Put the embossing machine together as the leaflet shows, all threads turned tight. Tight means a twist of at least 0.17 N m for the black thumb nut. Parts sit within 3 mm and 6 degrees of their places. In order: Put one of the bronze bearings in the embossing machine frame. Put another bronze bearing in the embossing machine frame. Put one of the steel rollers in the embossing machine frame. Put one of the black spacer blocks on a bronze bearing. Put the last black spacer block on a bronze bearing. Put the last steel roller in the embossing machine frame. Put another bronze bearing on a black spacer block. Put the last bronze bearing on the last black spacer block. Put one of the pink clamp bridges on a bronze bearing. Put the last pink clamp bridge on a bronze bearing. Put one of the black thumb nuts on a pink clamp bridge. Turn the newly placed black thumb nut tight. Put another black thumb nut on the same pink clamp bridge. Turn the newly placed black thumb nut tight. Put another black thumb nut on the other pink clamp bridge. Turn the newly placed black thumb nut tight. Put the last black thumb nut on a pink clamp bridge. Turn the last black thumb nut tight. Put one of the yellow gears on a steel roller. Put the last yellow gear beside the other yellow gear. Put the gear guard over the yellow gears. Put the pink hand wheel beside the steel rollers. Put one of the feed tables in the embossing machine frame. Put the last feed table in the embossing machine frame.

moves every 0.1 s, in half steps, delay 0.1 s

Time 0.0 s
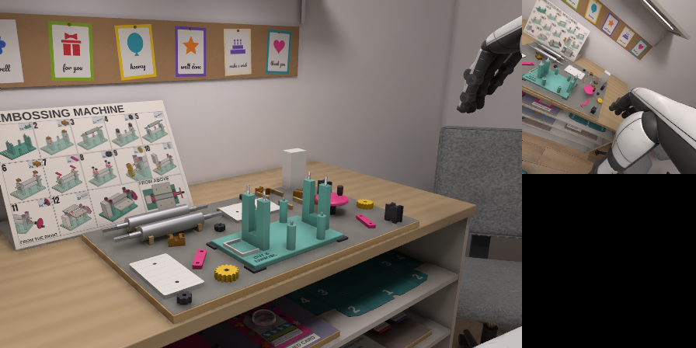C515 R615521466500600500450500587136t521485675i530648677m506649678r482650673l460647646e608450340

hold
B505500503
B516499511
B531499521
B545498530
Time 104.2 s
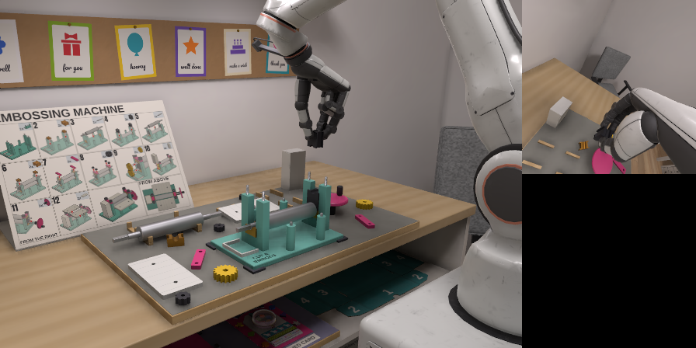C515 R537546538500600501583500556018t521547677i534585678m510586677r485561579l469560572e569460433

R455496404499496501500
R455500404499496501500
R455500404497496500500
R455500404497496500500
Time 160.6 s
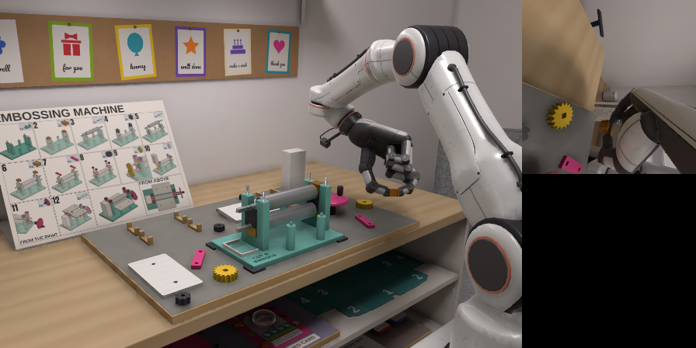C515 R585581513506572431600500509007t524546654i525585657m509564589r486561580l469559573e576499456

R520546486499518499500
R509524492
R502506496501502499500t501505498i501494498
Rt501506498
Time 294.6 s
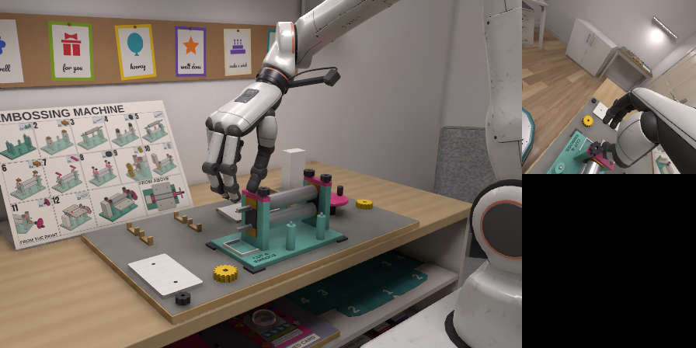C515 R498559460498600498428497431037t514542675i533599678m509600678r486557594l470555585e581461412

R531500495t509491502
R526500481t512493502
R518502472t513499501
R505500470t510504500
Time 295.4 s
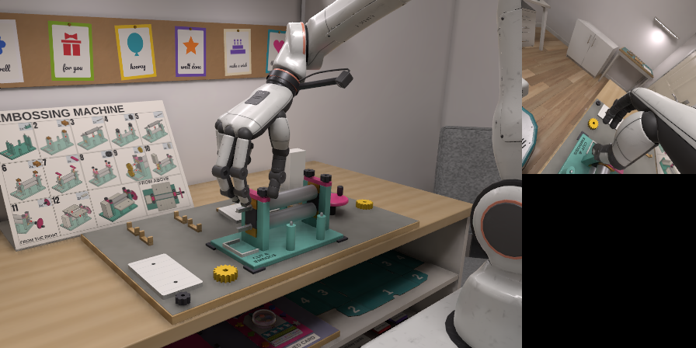C515 R502559455499600498428498431049t530529677i533599678m509600678r486557594l470555585e584460407

R480498517
R490498527t491503500
R498498532t488497501
R512498530t486492501
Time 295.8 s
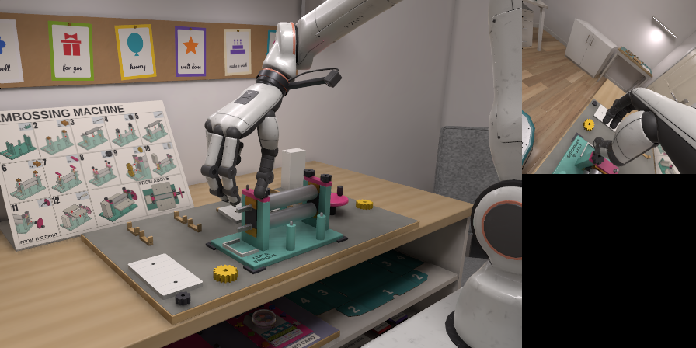C515 R498559456499600497427497432035t532543675i533599678m509600678r486557594l470555585e582460410

R524500525t490493502i500497500m500498500
R521490519t495493503i500494500m500496500
R517478512t502491504m500496500
R521476508i500494500m500496500
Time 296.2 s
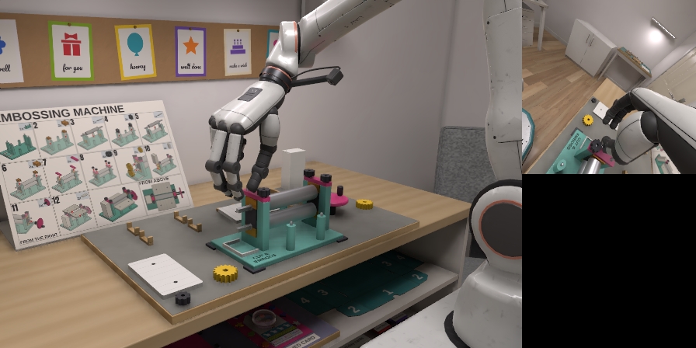C515 R499557461498600498427497431027t517549674i533597678m509598678r486557594l470555585e581461412

R528480509m500496500
R535492511m500496500
R534506512t501502500m501500500r500500499
R522522509t500499500m500498500r499500500
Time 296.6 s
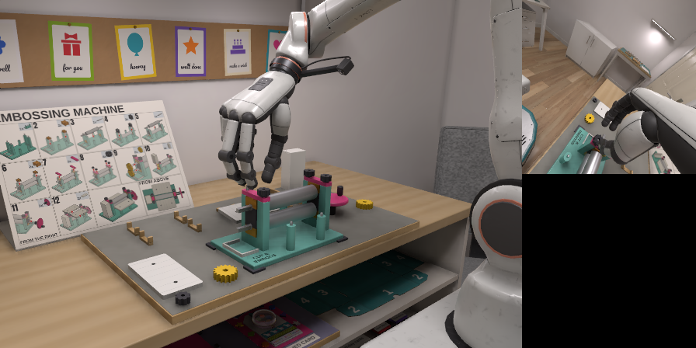C515 R505554463498600498428497431028t521543677i533591678m509593678r486557594l470555585e584460410

R508530503
R501522499m500498500
hold
Rr501500500
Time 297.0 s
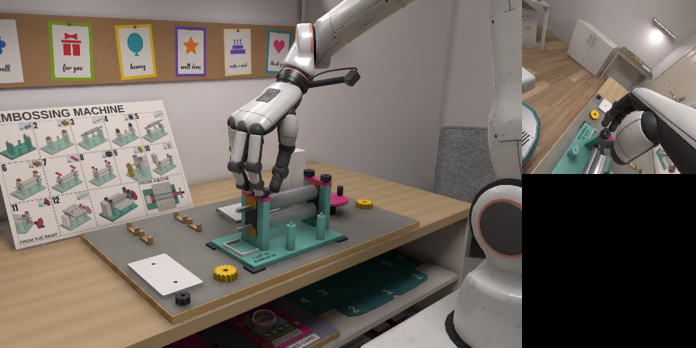C515 R507559464498600498428497431028t521542677i533591678m509591678r485557594l470555585e583460411

hold
R501498501500494500500
R501498501501460501500
R500500500500432500500t501503500i500497500m500498500
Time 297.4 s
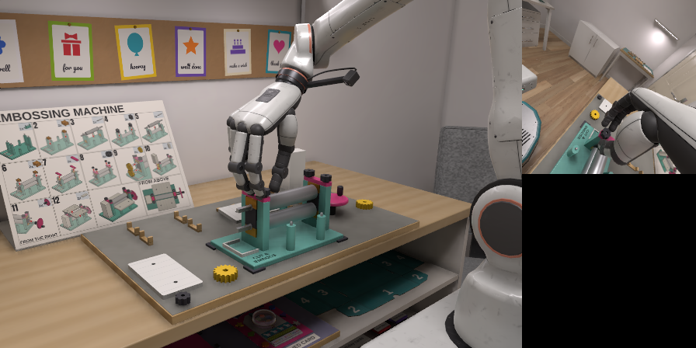C515 R507559464498600498432497427028t521542677i533591678m509591678r486557594l470555585e583461412

R499502501499450499500t501505500i500494500m500495500
hold
R501498499t500504500i500494500m500495500
Rt500504500i500500499m500501500
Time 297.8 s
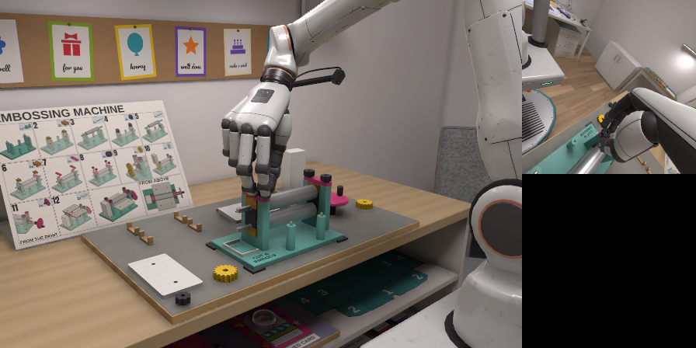C515 R507559464499600497456497410019t522546677i534586679m509587678r486557594l470555585e577463419

R503498500500500500500t500504500m500501500
Rt500504499i499495499m500497499
Rt501512496i499489498m499491497r499500496l500501497
Rt502521492i498484496m499486495l501500496
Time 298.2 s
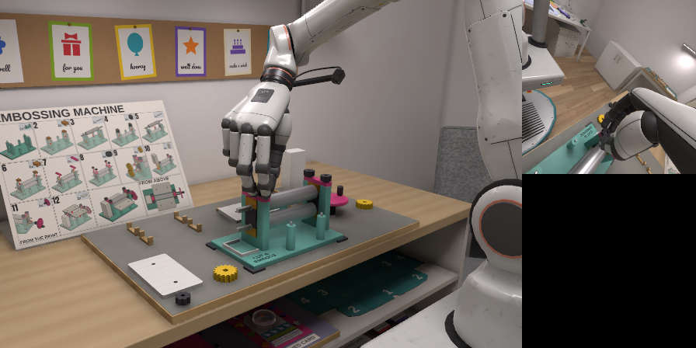C515 R507559464499600497456497410016t522549677i534586678m509587678r486557594l470555585e576463419

Rt502524491i498485495m499487494r500500496l501501496
Rt503524491m500487495r500500496l501501496
Ri497486495r500501496
R503498500500504500500r500501496l501501497
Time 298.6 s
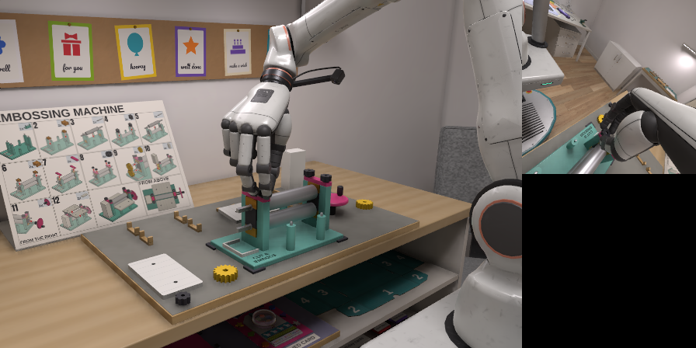C515 R507559464499600497456497410013t521550676i535583678m509585678r486557588l470557579e576463419

R504498499500530500500r500501496l500501497
R504498499500558500500
R506498497501568501500r500501496l500501497
R506498497501570501500
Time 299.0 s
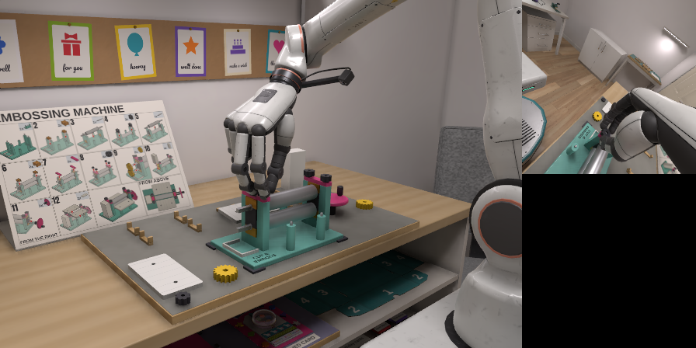C515 R507559464499600497432497427013t521550676i535583678m509585678r486558584l470558576e580462415

R506498497501572501500r500501497l500501497
R504498499501570501500r499502498
R503498497503572500500
R503498497503566500500
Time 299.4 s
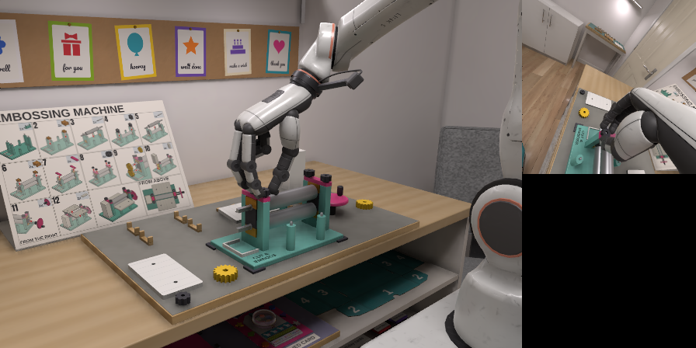C515 R507559464498600498404497472013t521550676i535583678m509585678r486560580l469559573e590459401

R503498497503540503500r500502499
R504498499503514503500
R503498500
hold
